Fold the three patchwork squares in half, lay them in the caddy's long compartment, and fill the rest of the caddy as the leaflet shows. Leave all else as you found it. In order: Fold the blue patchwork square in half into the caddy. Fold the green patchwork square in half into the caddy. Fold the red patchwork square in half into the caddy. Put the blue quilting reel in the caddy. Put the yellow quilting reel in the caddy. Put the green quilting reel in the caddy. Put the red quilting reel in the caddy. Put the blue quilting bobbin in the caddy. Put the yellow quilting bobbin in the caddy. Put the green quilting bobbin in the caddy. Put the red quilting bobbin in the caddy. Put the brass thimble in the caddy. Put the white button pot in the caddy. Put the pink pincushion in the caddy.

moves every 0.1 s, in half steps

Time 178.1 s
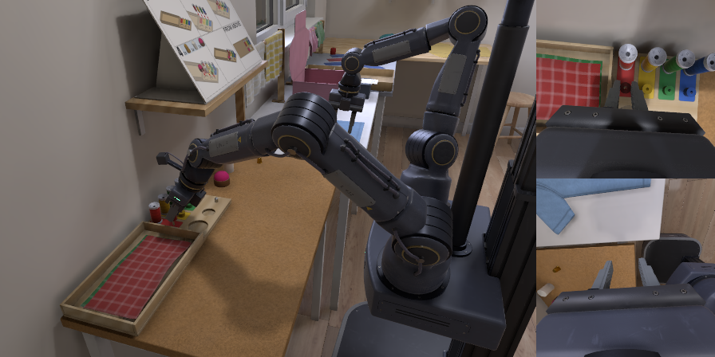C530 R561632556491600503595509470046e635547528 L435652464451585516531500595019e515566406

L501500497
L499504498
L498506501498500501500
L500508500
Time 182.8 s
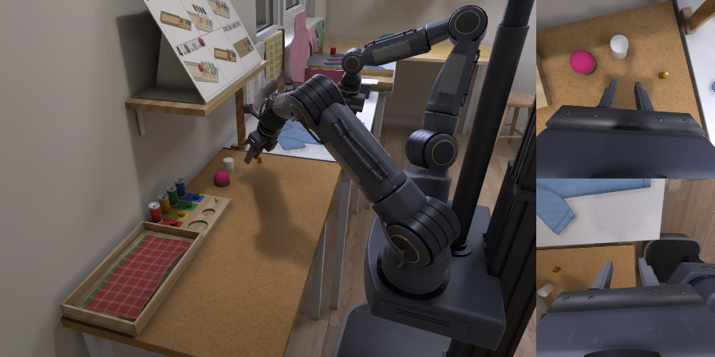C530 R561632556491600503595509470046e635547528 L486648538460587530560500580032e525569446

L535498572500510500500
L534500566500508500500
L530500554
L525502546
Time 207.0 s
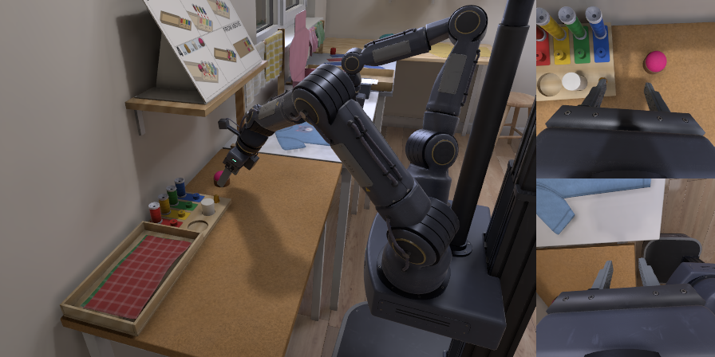C530 R561632556491600503595509470046e635547528 L469645501453586523544500590068e525559425

L503504560
L494504556501502497500
L488506552500502500500
L487506546
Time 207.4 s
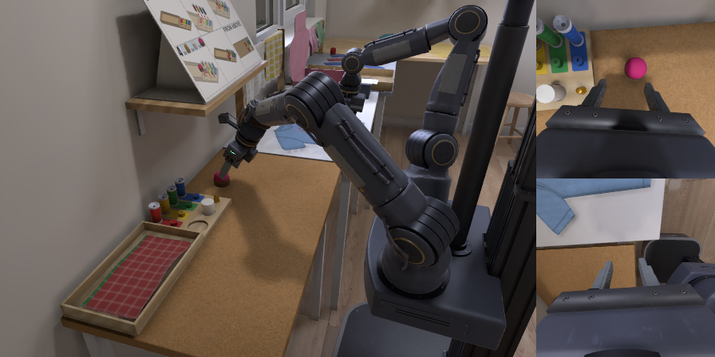C530 R561632556491600503595509470046e635547528 L469646513456587523547500588068e522565434

L490504535
L491502525
hold
L497500504
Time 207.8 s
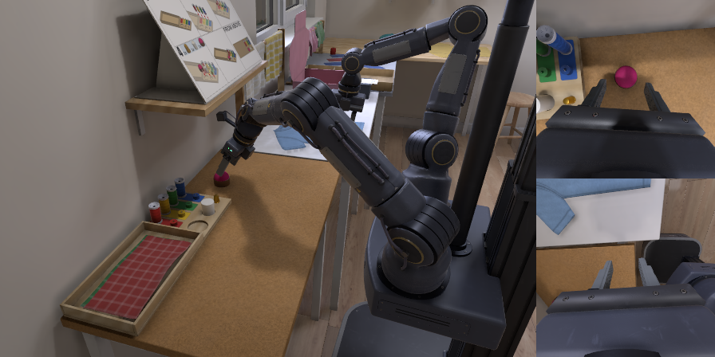C530 R561632556491600503595509470046e635547528 L466648521456587523547500588068e520569439

hold
L501498497
L501500497
L494510501
L488524507
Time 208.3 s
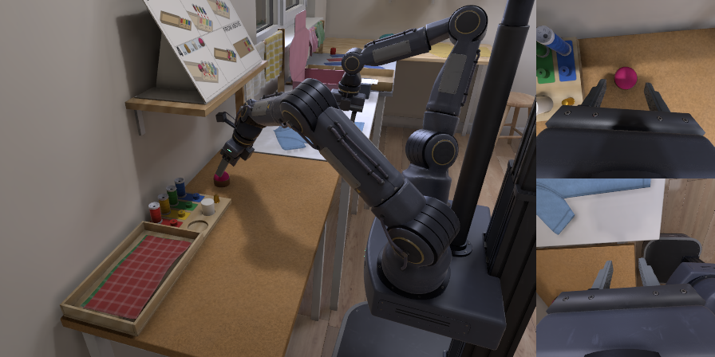C530 R561632556491600503595509470046e635547528 L466648521456586524548500588068e520570440

L484534509502500499500
L481534508
L481534506
L483528507
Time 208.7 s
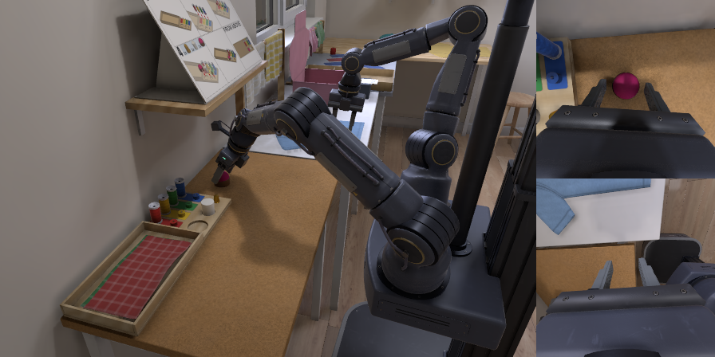C530 R561632556491600503595509470046e635547528 L461657523456587524548500588068e517575443

L493518504
hold
L502498499
hold
L501498497500500500496
L501498497
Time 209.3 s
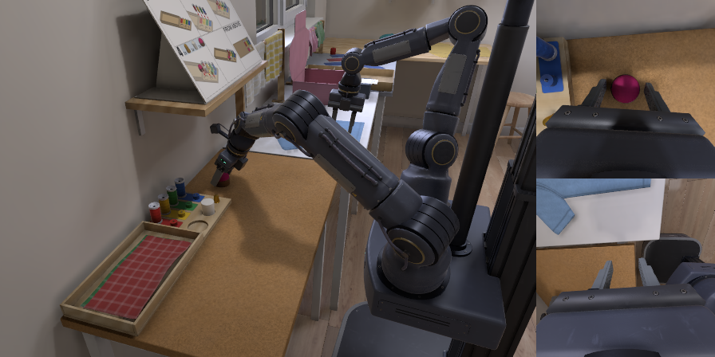C530 R561632556491600503595509470046e635547528 L461658524456586524548500588068e516577444

hold
hold
L502498499500500500496
hold
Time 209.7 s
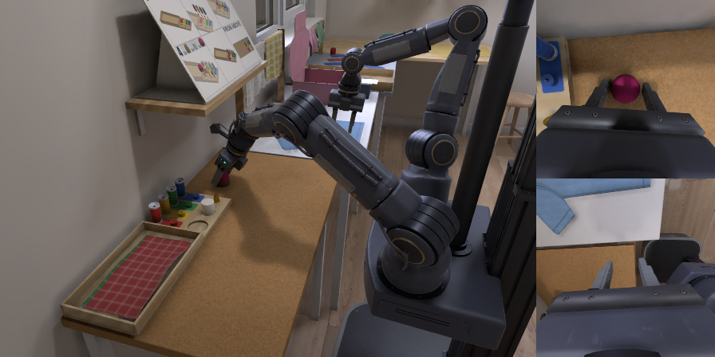C530 R561632556491600503595509470046e635547528 L461658524456587524548500588060e516577444

L502498499500500500496
L501498497
L501498497500500500496
hold
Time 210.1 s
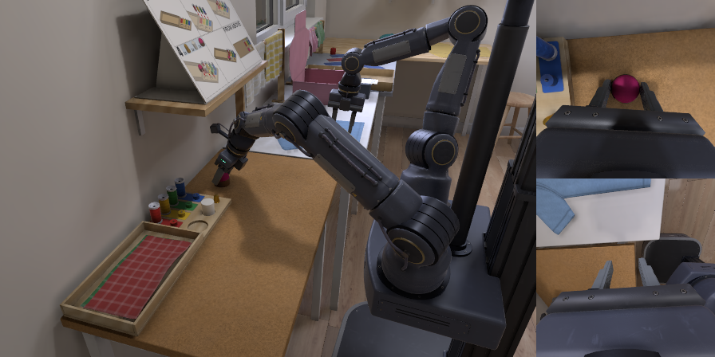C530 R561632556491600503595509470046e635547528 L461658524456587524548500588052e516577444

L501498497500500500496
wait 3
L502498499500500500496
hold
hold
L501498497500500500505
hold
L506492494
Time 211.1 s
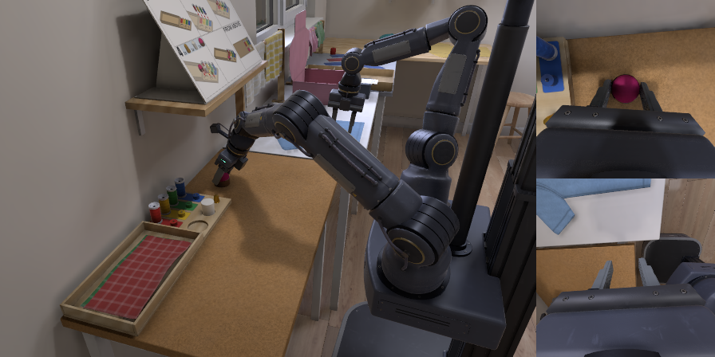C530 R561632556491600503595509470046e635547528 L461658524456587523548500588050e516577444

L513486491
L520478487
L524474485
L527470478
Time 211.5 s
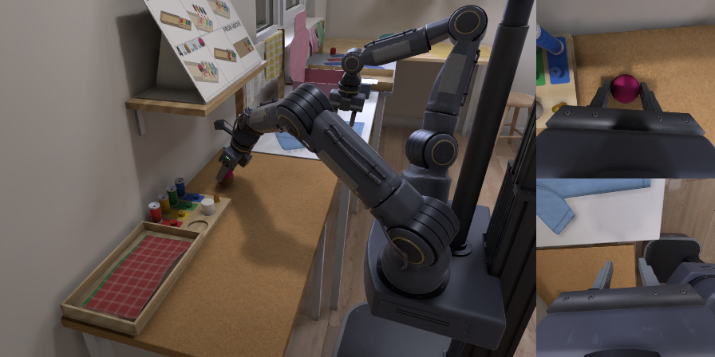C530 R561632556491600503595509470046e635547528 L465654522456587524548500588050e518573442

L527470469502498499500
L524472457502496499500
L521476447500496500500
L522478445498494501500
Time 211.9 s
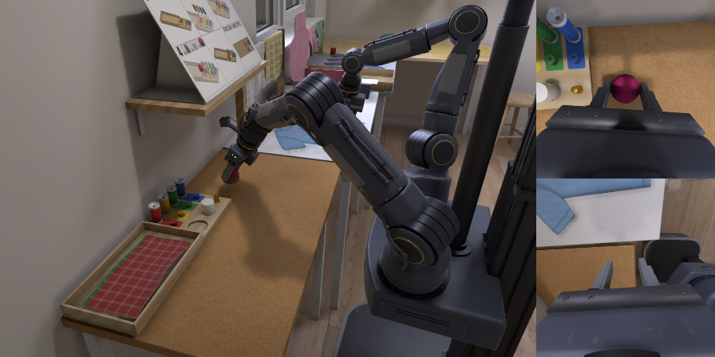C530 R561632556491600503595509470046e635547528 L470649513456587523546500589050e522565434

L520478446500494500500
L519478444500494500500
L513482440500494500500
L505486443
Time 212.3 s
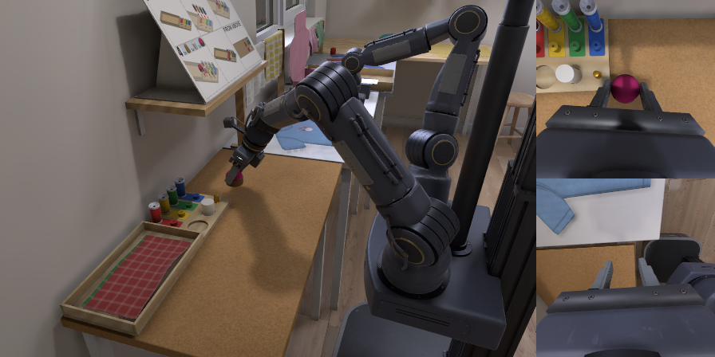C530 R561632556491600503595509470046e635547528 L473645501454586521542500591050e526558426

L496488443499496498500
L487492443499494498500
L482496442500494500500
L480498443500496500500
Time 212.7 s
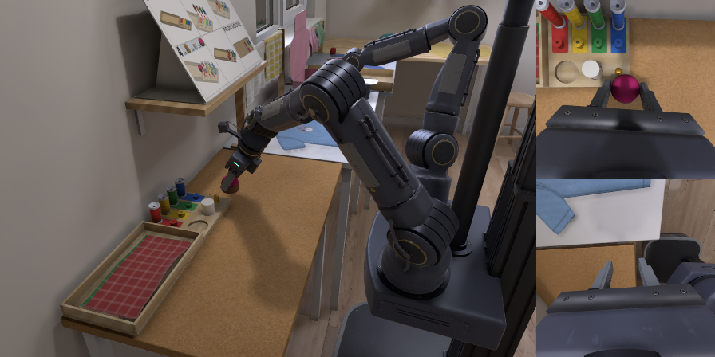C530 R561632556491600503595509470046e635547528 L470644490454587520538500592050e528555418

L476496440500496500500
L477496442500494500500
L479498441
L477498442500496500500
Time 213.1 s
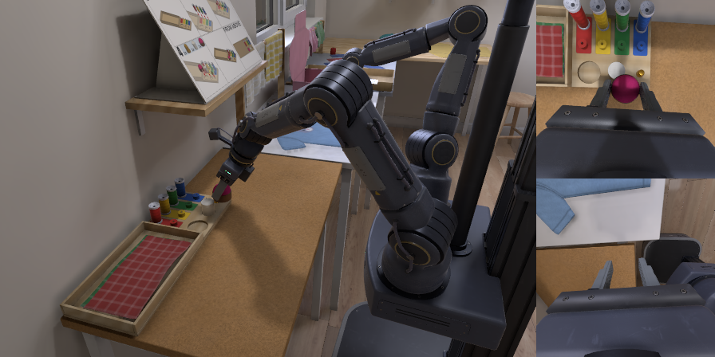C530 R561632556491600503595509470046e635547528 L465643478454587518536500593050e529554410

L474498444500494500500
L470498450
L465500453500496500500
L458500457
